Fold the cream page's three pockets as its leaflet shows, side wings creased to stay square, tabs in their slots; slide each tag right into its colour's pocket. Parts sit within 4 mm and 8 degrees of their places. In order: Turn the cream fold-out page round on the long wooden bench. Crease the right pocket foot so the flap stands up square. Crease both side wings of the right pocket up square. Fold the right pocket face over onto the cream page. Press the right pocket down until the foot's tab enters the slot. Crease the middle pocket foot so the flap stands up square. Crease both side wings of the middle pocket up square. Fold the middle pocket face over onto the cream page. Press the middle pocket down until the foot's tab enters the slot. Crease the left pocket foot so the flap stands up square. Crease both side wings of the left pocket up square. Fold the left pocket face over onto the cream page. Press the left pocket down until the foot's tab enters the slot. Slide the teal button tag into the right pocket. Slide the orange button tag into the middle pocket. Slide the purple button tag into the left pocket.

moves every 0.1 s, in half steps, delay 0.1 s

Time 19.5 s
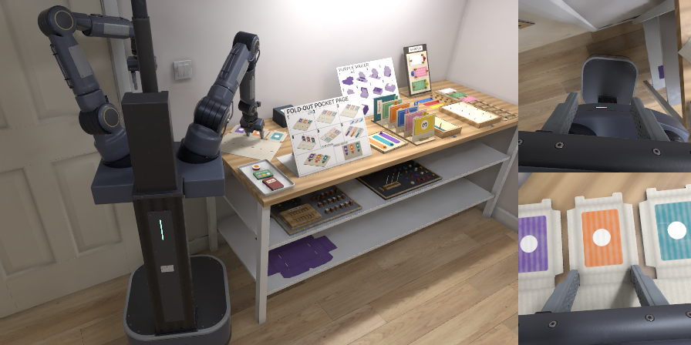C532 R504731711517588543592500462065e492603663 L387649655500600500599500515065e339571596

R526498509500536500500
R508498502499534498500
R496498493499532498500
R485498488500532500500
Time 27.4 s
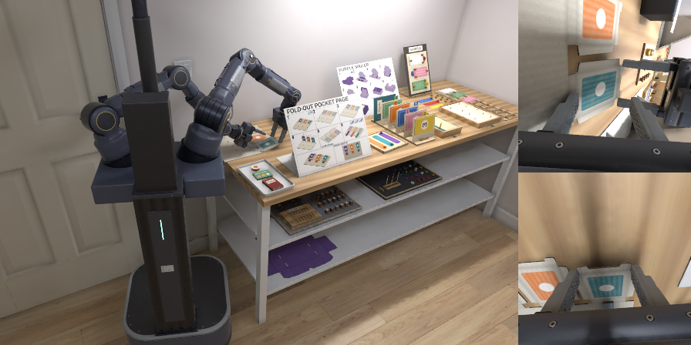C532 R527725694470594484548500412065e487624676 L510723685576550542544413524063e422631642

R457430476491500518500
R449440471
R449454471
R464472478
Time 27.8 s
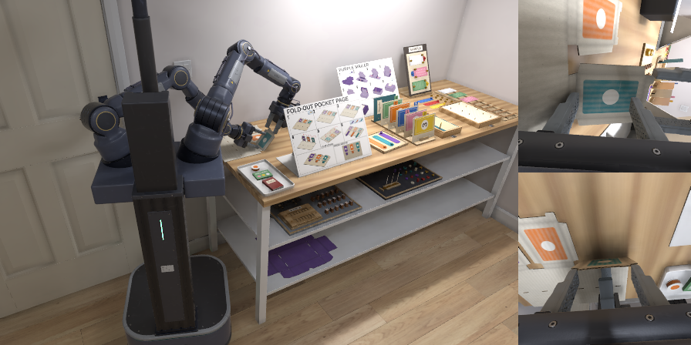C532 R519711690461590479548500412066e484613673 L510723685576550542543413524063e422631642

R479488487e484490498
R486498490499500503500
R483502490
R483510490
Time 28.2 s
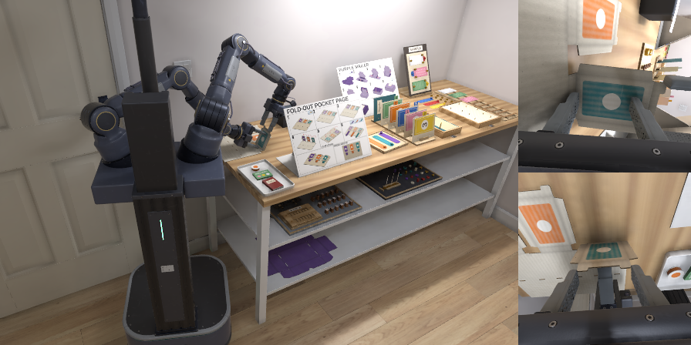C532 R514707687461590479548500412066e480608671 L510723685576549542543413523063e421632642

R487516492
R493520493
R495520496
R497516495
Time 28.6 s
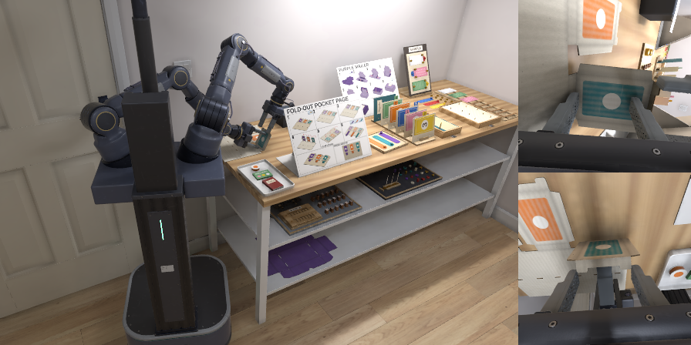C532 R512710686460589479548501412065e480609671 L510723685576549542543413524063e422632642

R498514497
hold
hold
hold
